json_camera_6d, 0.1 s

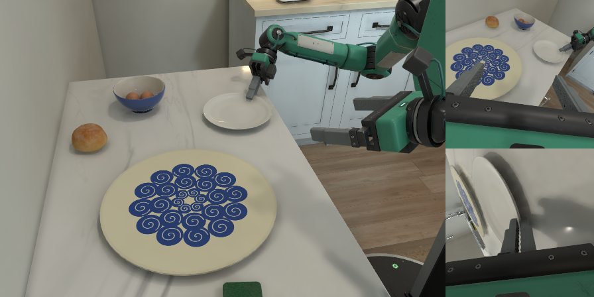R 85 -159 1222, -35 91 -24, 25 33 91, 5. L 190 -48 644, -62 -8 78, 72 -44 53, 110. Camera 619, 0 -80 -60
{"right": {"position": [0.085, -0.159, 1.222], "rotation": [-0.903, -0.260, 0.343, 0.249, 0.335, 0.909], "gripper": 0.005}, "left": {"position": [0.190, -0.048, 0.644], "rotation": [-0.300, -0.893, -0.336, 0.722, -0.442, 0.532], "gripper": 0.110}}

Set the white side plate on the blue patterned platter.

{"right": {"position": [0.087, -0.161, 1.223], "rotation": [-0.902, -0.261, 0.343, 0.249, 0.334, 0.909], "gripper": 0.000}, "left": {"position": [0.193, -0.050, 0.645], "rotation": [-0.296, -0.894, -0.335, 0.723, -0.440, 0.533], "gripper": 0.110}}
